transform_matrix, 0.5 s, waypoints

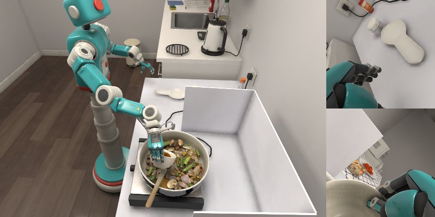R 404 -518 230, 16 -47 -87, 11 -87 49, 0, tips 11 26 82, 14 33 83, 2 32 82, -8 28 79, -17 30 72. L 269 221 115, 0 0 -100, -100 0 0, 63, tips 10 8 81, 14 -69 82, 3 -70 83, -8 -70 80, -19 -69 68. Camera 424 -909 813, -3 75 -66, 100 5 1
right matrix: 0.981 0.113 0.155 0.404 0.174 -0.866 -0.469 -0.518 0.082 0.487 -0.870 0.230; gripper: 0.000; thumb: 0.011 0.026 0.082; index: 0.014 0.033 0.083; middle: 0.002 0.032 0.082; ring: -0.008 0.028 0.079; little: -0.017 0.030 0.072
left matrix: 0.000 -1.000 -0.002 0.269 -1.000 0.000 0.002 0.221 -0.002 0.002 -1.000 0.115; gripper: 0.063; thumb: 0.010 0.008 0.081; index: 0.014 -0.069 0.082; middle: 0.003 -0.070 0.083; ring: -0.008 -0.070 0.080; little: -0.019 -0.069 0.068

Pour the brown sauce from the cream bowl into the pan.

right matrix: 0.979 0.158 0.128 0.409 0.203 -0.809 -0.551 -0.513 0.017 0.566 -0.824 0.233; thumb: 0.015 0.062 0.052; index: 0.010 0.006 0.063; middle: 0.004 0.017 0.070; little: -0.017 0.030 0.073
left matrix: 0.000 -1.000 -0.001 0.269 -1.000 0.000 0.001 0.221 -0.001 0.001 -1.000 0.116
